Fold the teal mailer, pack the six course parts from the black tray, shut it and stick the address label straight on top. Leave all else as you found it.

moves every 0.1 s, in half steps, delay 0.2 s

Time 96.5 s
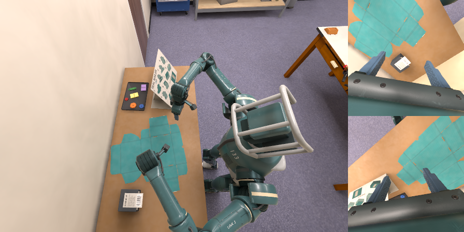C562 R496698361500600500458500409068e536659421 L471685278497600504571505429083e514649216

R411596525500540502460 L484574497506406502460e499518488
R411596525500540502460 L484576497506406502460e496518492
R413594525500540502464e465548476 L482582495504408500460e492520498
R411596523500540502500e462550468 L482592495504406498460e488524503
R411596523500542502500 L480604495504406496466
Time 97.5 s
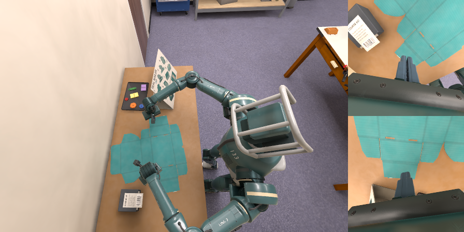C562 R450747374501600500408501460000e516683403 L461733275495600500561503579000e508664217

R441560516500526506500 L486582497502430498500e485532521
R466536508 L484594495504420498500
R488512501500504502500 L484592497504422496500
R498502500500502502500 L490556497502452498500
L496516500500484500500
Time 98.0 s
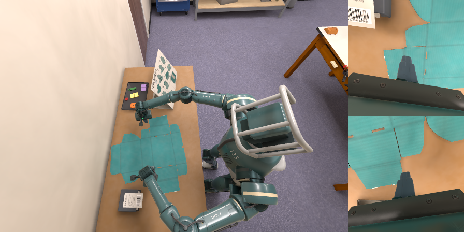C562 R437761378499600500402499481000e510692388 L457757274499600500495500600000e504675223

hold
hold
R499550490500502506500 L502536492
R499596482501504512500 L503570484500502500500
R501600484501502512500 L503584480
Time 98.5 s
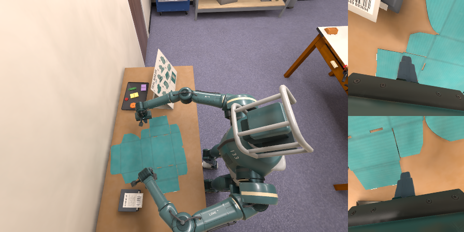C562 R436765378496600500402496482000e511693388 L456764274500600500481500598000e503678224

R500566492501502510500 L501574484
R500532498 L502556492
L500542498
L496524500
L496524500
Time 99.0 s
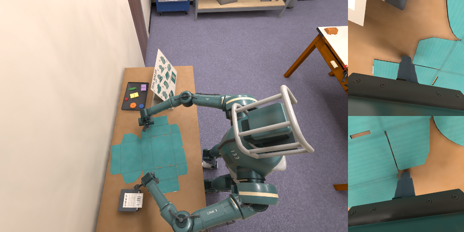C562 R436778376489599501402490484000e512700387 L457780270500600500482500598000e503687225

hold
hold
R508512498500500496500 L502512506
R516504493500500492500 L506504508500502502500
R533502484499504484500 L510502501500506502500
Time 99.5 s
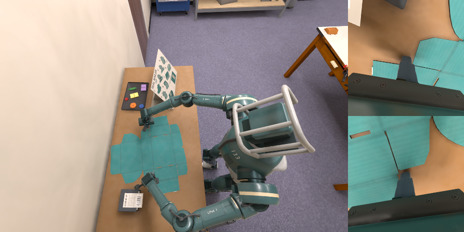C562 R436778376489599501402489484000e512700388 L457779270500600500482500598000e503687225

R547502477499508480500 L512502493502508500500
R549502477499510486500 L509502481500510500500
R544502473498510494500 L505502476500512500500
R546502471498510498500 L500502474500512500500
R546502471498510498500 L501502476500510500500
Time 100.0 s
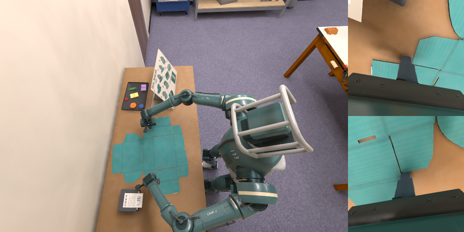C562 R445778373499600501400500490000e513698393 L459779268500600500488500599000e504686221

R544502469498510498500 L501502476500510500500
R544502469498512498500 L501502476500512500500
R546502467498512500500 L501502476500512500500
R546502467498510500500e507488520 L501502478500510500500
R546502467496510498500 L501502478500510500500e505496488
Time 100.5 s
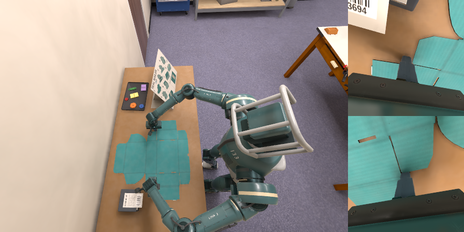C562 R455778367499600501400499500000e517696401 L459779262500600500499500600000e506686217

R542502467496510498500 L503502480502510500500e505494488
R531502476498506498500 L501502488502508500500
R513500485
R498496496 L494496498
R490488501498500498540 L488488499500500500500
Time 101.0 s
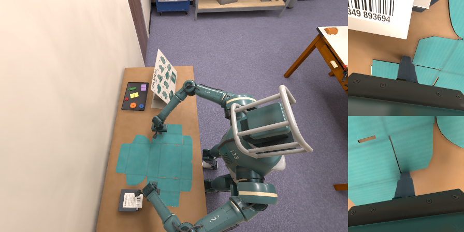C562 R464778362499600501400499508000e518694404 L460779257500600500507500600000e507685214

R484456507498504498540 L488456505498506502500
R485430513500512500540 L497430514496516502500
R487440513500540502534 L501438524490544507500
R490470509500566500500 L504468532483572511500
R489486509500580500500 L504488540479586513500
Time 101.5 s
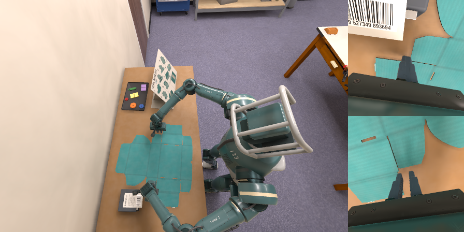C562 R461767363499600500402499521029e518689406 L458768259497600497522503597000e507679214

R487488511500584500500 L505492546479588513500e488478531
R487488511500586500500 L507492548479588511500e488478533
R487490511500586500500 L505492548479590511500e490478531
R485490511502584502500 L505494546481588513500
R485490511502584502500 L505494548481588513500e495500514
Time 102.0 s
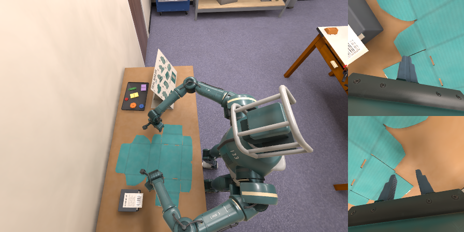C562 R458764366500600500443500582045e518688406 L459766271479597488583524550000e504673222

R485490511500584502500 L507492546481588513500e496504508
R487492511500578500500 L505492546481588513500
R490496509500550500500 L505492548479588513500
R496500504500520500500 L505494548479588513500e498504504
L505492548481588511500
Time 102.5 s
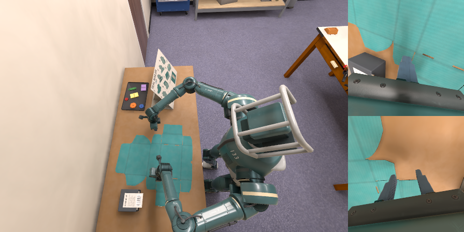C562 R455761369500600501504499600045e517687404 L460764282461592495590537478000e503672226

L505492546481588511500e502504494
L505492546479590513500e500502500
R500500500 L507494546479588513500e500498500
L505492548481588513500e500498500
L505494544481584511500
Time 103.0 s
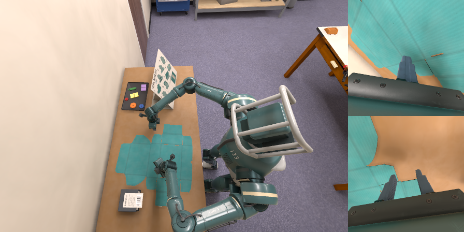C562 R455761369500600501508499600045e517687404 L462762296454587516533533412000e503672226

L504496526488554507500
hold
L500500502
L500500500
hold
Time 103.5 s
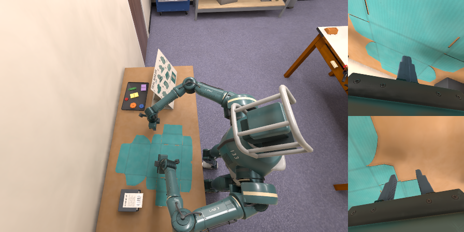C562 R455761369500600501508499600045e517687404 L463761302458587526493526404000e503671227

L500500500e501522488
Le504546472
L500502500e506562468
L500500500e510562471
Le511560475
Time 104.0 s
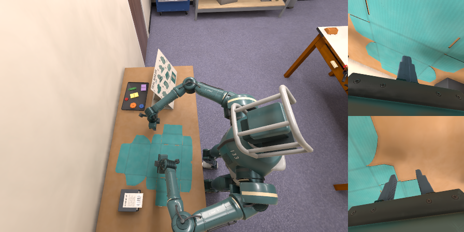C562 R455761369500600501508499600045e517687404 L463761302458587526494526404000e503678223

Le511558481
Le511546483
hold
hold
hold
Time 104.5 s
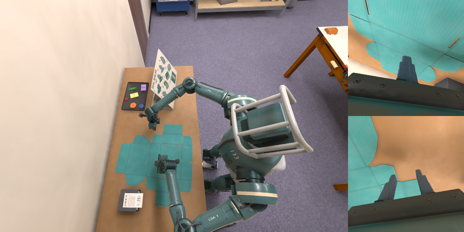C562 R455761369500600501508499600045e517687404 L463761301458587526494526404000e506691218

R504532502 L488530507
R506564502 L477558513
R506578502 L473570514
R504568500 L479560511500500502500
R504552500e495520486 L488552505
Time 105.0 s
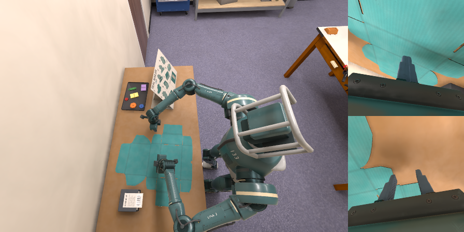C562 R456774369500600501508499600045e517692403 L458772304458587526494526404000e505696223

R502536500 L496540502
R500520500 L498524500
R500520502502500500500
hold
hold
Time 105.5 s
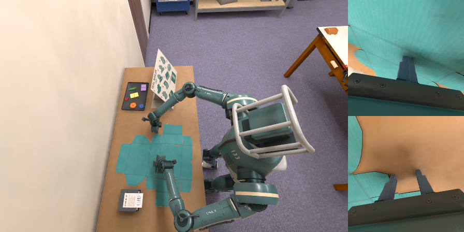C562 R456778369500600501508499600045e517695401 L458778304457586526493526404000e505700226

R499514484 L500518500
R498510470 L500522500
R498506468 L500524500
hold
R499504480
R499502480
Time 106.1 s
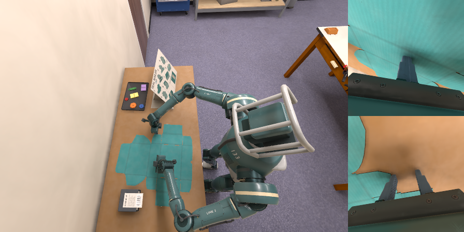C562 R456778367500600503509497600043e516695400 L458778304456586526493526404000e505701226

R499500480
R497498480
R497494480
R497488480
R499482480494498500500
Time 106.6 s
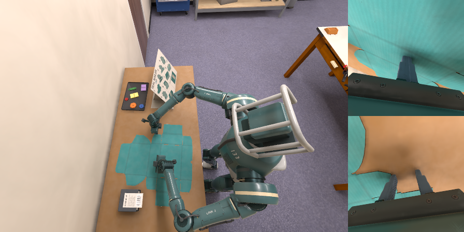C562 R456777367500600504509496600043e516694399 L458778304456586526494526404000e505701225

R499480478492498500500
R499478476490498501500 L500524500
R499476476488498499500
R498474470488498499500
R498474466486500499500
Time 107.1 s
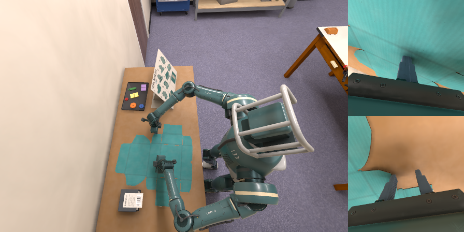C562 R456772366499600500508500600044e516692401 L458778304456586526494526404000e505701225

R498476462486500501500
R498480462484498501500
R498480474474498502500
R500482492464500500500
R498492502460500500500
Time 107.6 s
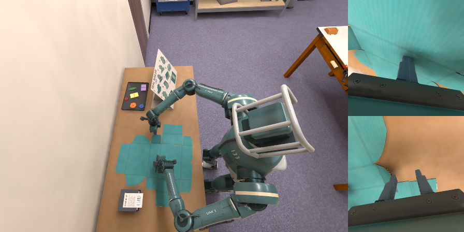C562 R456764359498599487507513599045e518690404 L458778304456586526493526404000e505701225

R498506496460500502500
R497530488456500503500
R495544484450500503500
R494542472450500503500
R493526456456502503485
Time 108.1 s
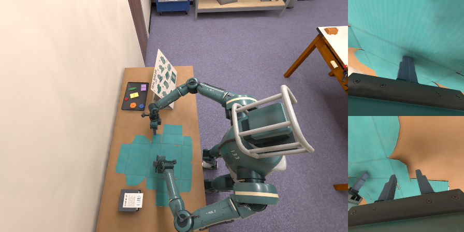C562 R456766358496589454507546589045e525700411 L458778304456586527493526404000e505701225

R493512450460500502500
R492506462464500502461
R495506476476500501500
R497508484488500501500
R496506494
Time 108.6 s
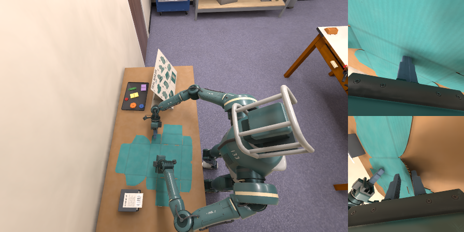C562 R454771349494566425505575566017e527712407 L458778304456586526494526404000e505701225

R498508498498500500500
R498508494498500500500
R498510492498500500500
R497510490498500500500
R497512490498500500500
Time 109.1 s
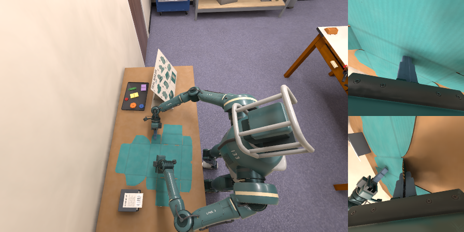C562 R454771348494563422505578563002e527713406 L458778304456586526494526404000e505701225

hold
hold
R497512488500500500505 L524492501
L554464497
L592464496
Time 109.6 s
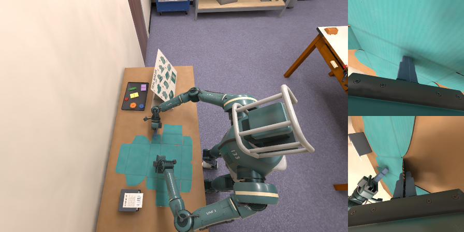C562 R454772348494561421505579561002e527714406 L458777304456586526494526404000e505700225

L616480491
L630498492
L628504490
L606514494
R504508502504498504500 L578526495
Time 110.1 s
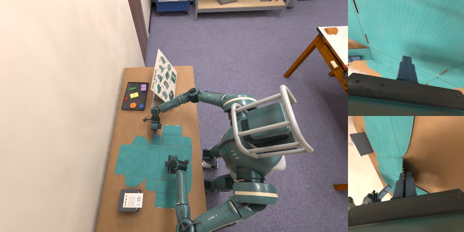C562 R454772347493560420504580560002e527714405 L488772302457586526494526404000e509702217

R508498502503494524500 L546542497
R514488501501486546500 L520546499
R520482501500482560500 L506532500
R524482501500476560500 L506530500
R526484500497470558505
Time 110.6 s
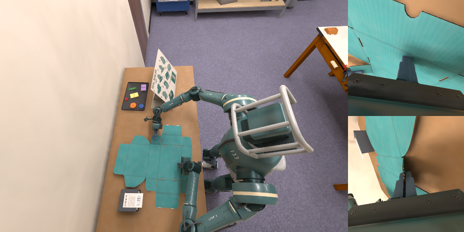C562 R455770347483558420485578560003e534716412 L499777302456585527493527404000e512708216

R528488500495466558500
R528492500495464556505
R526494500497462556500
R524496499497462556500
R522498499497462556500
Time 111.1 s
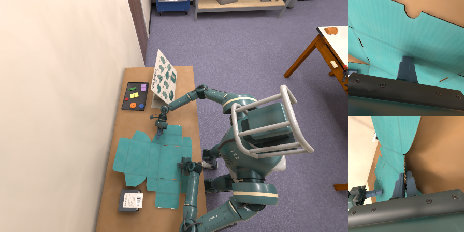C562 R460766347474543414436559549005e544722416 L499777302455585527493526404000e512709216

R520498497495462554500
R518500497497460554500
R516500495499460554500
R516500493501460554500
R516500493505460554505
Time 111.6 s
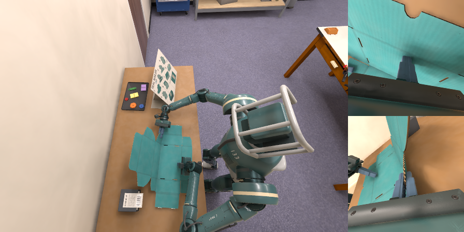C562 R465765348485528405403516520003e544728412 L499777302455585527493526404000e512709216

R517502491509460554500
R519504489513460551500
R521504489515458551500
R521504487519460551500
R523506487521462551500e493482510
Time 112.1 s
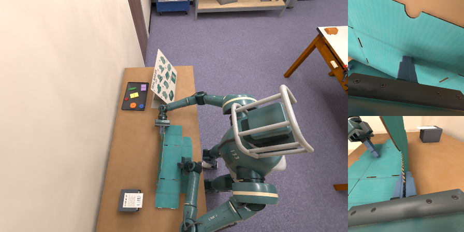C562 R468765348499530404404472493003e539728408 L499777302455585526493526404000e512708216

R527508484523468551500
R529510482521474553500
R531512482521478555500
R531514482519480555500
R529516480519484555500
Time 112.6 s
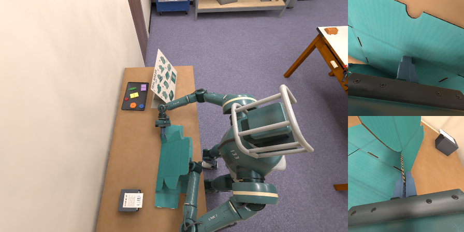C562 R472766348501549413433436463002e543725414 L499777302456586527493526404000e512708216

R529520480517486553500
R525518478512488537505
R519514477505492516505
R515512477
hold
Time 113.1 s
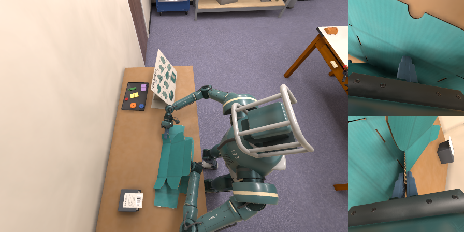C562 R475768348485558420466421449006e551725420 L500777302457586527493526404000e512708216

hold
hold
hold
hold
R503502480490498465500
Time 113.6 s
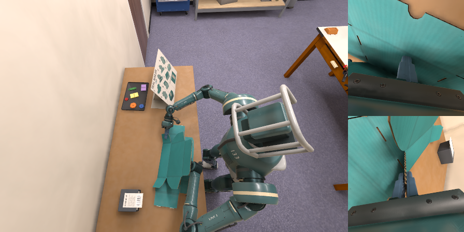C562 R475768348485558420466421449006e551725420 L500777302457586527493526404000e512708216

R493494482480504427500
R481486485471512412500
R475484489467520416505
R473488492467532418505
R473494492471542420500
